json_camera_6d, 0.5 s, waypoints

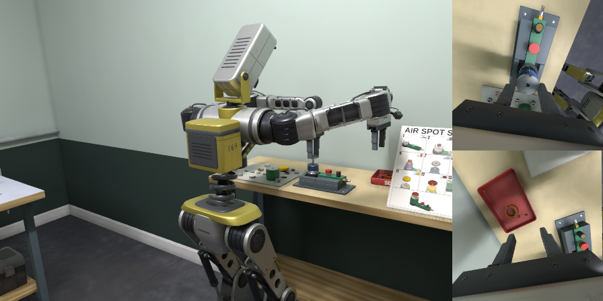R 616 -20 1553, 6 97 24, -73 20 -66, 50. L 360 16 1582, 6 97 24, -63 22 -74, 44. Base. Camera 536, -6 -97 -23
{"right": {"position": [0.616, -0.020, 1.553], "rotation": [0.685, 0.132, -0.716, -0.726, 0.205, -0.657], "gripper": 0.050}, "left": {"position": [0.360, 0.016, 1.582], "rotation": [0.773, 0.103, -0.626, -0.631, 0.221, -0.744], "gripper": 0.044}, "base": [0.000, 0.000, 0.000]}

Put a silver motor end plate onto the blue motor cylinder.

{"right": {"position": [0.616, -0.020, 1.553], "rotation": [0.685, 0.132, -0.716, -0.726, 0.205, -0.657], "gripper": 0.050}, "left": {"position": [0.360, 0.026, 1.585], "rotation": [0.774, 0.102, -0.625, -0.631, 0.221, -0.744], "gripper": 0.035}, "base": [0.000, 0.000, 0.000]}
